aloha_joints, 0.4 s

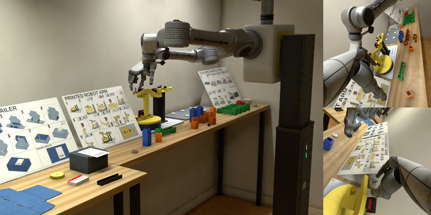R joints 76 4 -61 68 56 -59 -2, 699 242 252, 23 -6 -97, 27 96 0, 23, tips 14 24 134, 16 79 135, 6 46 79, -11 43 71. L joints 47 93 -48 131 93 -46 1, 530 324 312, 0 0 -100, -64 77 0, 63, tips 9 5 134, 16 -102 137, 7 -47 80, -11 -44 71. Torso joints 816. Base. Camera -759 2057 604, 57 -80 -20, -82 -58 0
[0.822, 1.627, -0.838, 2.279, 1.628, -0.800, 0.010, 0.61, 0.009, 0.005, 0.134, 0.016, -0.102, 0.137, 0.007, -0.047, 0.080, -0.011, -0.044, 0.071, 1.329, 0.061, -1.064, 1.180, 0.974, -1.031, -0.043, 0.22, 0.014, 0.024, 0.134, 0.016, 0.079, 0.135, 0.006, 0.046, 0.079, -0.011, 0.043, 0.071, 0.816, 0.000, 0.000, 0.000]

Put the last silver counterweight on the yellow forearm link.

[0.668, 1.661, -0.844, 2.142, 1.900, -0.742, -0.539, 0.43, 0.012, -0.011, 0.134, 0.016, -0.093, 0.136, 0.007, -0.047, 0.080, -0.011, -0.044, 0.071, 1.271, 0.240, -0.999, 1.531, 0.935, -1.219, 0.179, 0.22, 0.014, 0.024, 0.134, 0.016, 0.078, 0.135, 0.006, 0.047, 0.080, -0.011, 0.044, 0.071, 0.816, 0.000, 0.000, 0.000]
